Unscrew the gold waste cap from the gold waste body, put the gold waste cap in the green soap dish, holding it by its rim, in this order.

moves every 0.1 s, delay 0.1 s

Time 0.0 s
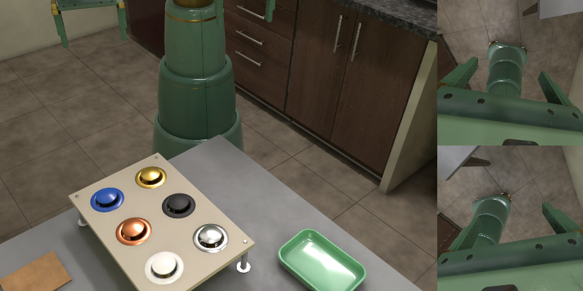C540 R436608467501600500404501471110e434555540 L515610496500600500404500471110e537553565

hold
R500502500 L500502500
R500508500e500509500 L500508500e500509500
R500516500e499518500 L500516500e500518500
R500523501e500522501 L500523501e500522500
R500526500e502521500 L500525500e501521500
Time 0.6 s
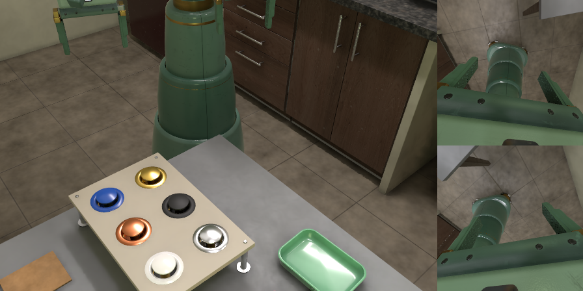C540 R436614467501600500404500471110e434559540 L515616496500600500404500471110e537557565

R500524501e502521500 L500524500e501521500
R500521500e501521500 L500522500e501521500
R500520500e500521500 L500520500e500521500
R500520500e500521500 L500520500e500521500
R500520501e500521500 L500520501e500522501
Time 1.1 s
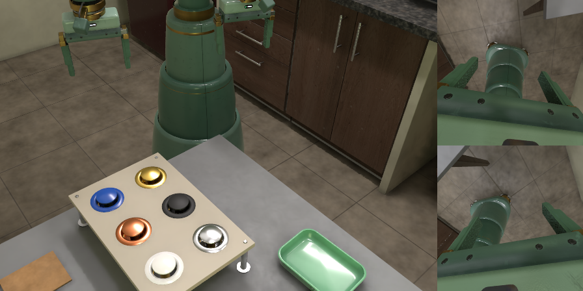C540 R436626467501600500404501471110e435570540 L515628495500600500404500471110e538569565

R500515501e498521500 L501515501e499521501
R501507500e497514500 L500507500e498514501
R500501500e499505500
hold
hold
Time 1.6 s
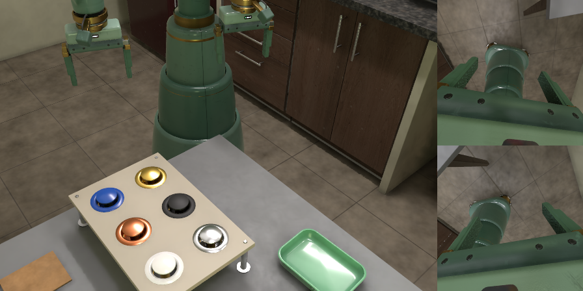C540 R436631467501600500404500471110e434579540 L515633496500600500404499471110e537577565

hold
hold
Le507500498
Le515499495
Le516498494
hold
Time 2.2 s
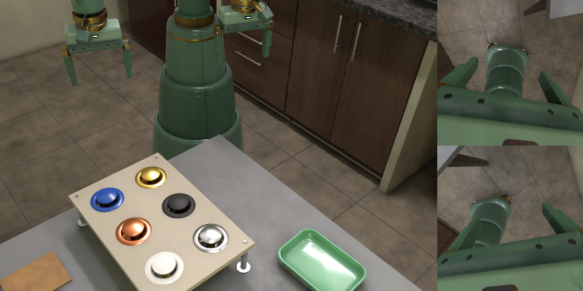C540 R436631467501600500404501471110e434579540 L515634496500600500404500471110e540577564

hold
hold
hold
Re490501500
hold
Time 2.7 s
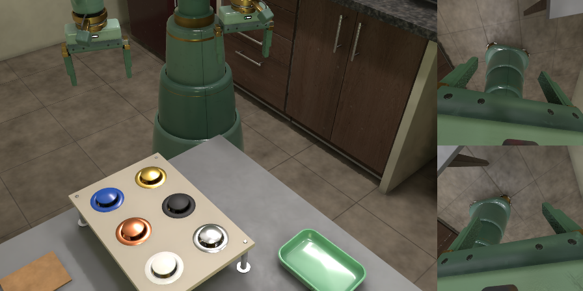C540 R436631467501600500404501471110e434579540 L515634496500600500404500471110e542576563

hold
hold
hold
B500500498
B501502493
B503505486
